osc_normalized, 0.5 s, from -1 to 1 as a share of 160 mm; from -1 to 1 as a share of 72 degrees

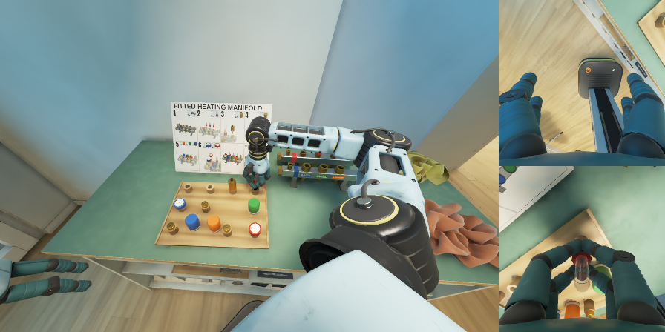R 408 -349 69, 0 0 -100, -97 -22 0, 0, tips 19 -5 130, 19 5 130, -19 5 131, -19 -6 130. L 369 183 208, 0 0 -100, 0 -100 0, 112, tips 19 66 131, 19 -66 131, -19 -66 131, -19 66 131. Base. Head -41 44. Camera 115 -55 550, 54 -48 -69, -66 -75 0

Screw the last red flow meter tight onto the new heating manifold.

[-0.051, -0.550, 0.290, 0.003, -0.001, 0.603, 1.00, 0.003, 0.037, -0.038, 0.000, -0.047, -0.059, 0.000, -0.053, -0.060, 0.000, 0.052, -0.060, 0.000, 0.000, 0.000, 0.000, 0.000, 0.000, -1.00, 0.000, 0.000, 0.000, 0.000, 0.000, 0.000, 0.000, 0.000, 0.000, 0.000, 0.000, 0.000, 0.000, 0.000, 0.000, 0.000, 0.000]
